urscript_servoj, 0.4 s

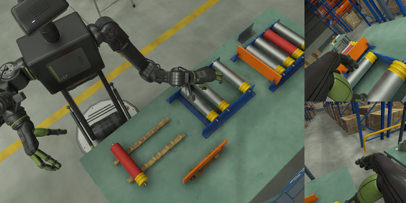R joints 91 51 -48 124 -117 91 -71, 482 -147 422, 42 61 -67, 86 -50 8, 96, tips 15 -12 123, 21 106 124, 4 106 125, -13 107 122, -28 104 102. L joints 22 20 13 111 -39 -101 39, 429 525 132, 3 39 -92, -22 -90 -38, 60, tips 15 -9 124, 24 -84 126, 7 -84 126, -10 -41 66, -22 -39 60. Torso joints 447. Base. Camera 907 37 1240, -44 16 -88, 50 86 -9
servoj([1.5874, 0.8851, -0.8348, 2.1605, -2.0504, 1.5846, -1.2462]) # right
rq_move(0) # right
set_thumb([0.015, -0.012, 0.123]) # right
set_index([0.021, 0.106, 0.124]) # right
set_middle([0.004, 0.106, 0.125]) # right
set_ring([-0.013, 0.107, 0.122]) # right
set_little([-0.028, 0.104, 0.102]) # right
servoj([0.3788, 0.3417, 0.2305, 1.9448, -0.6757, -1.7614, 0.6728]) # left
rq_move(95) # left
set_thumb([0.015, -0.009, 0.124]) # left
set_index([0.024, -0.084, 0.126]) # left
set_middle([0.007, -0.084, 0.126]) # left
set_ring([-0.010, -0.041, 0.066]) # left
set_little([-0.022, -0.039, 0.060]) # left
set_torso([0.447])
set_base([0.000, 0.000, 0.0000])

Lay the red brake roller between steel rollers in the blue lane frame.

servoj([1.5857, 0.8856, -0.8352, 2.1606, -2.0518, 1.5827, -1.2464]) # right
servoj([0.2289, 0.3293, 0.1317, 2.2318, -0.3563, -1.6708, 0.4032]) # left
set_ring([-0.010, -0.041, 0.065]) # left
set_little([-0.021, -0.039, 0.060]) # left
set_base([0.000, 0.000, 0.0002])
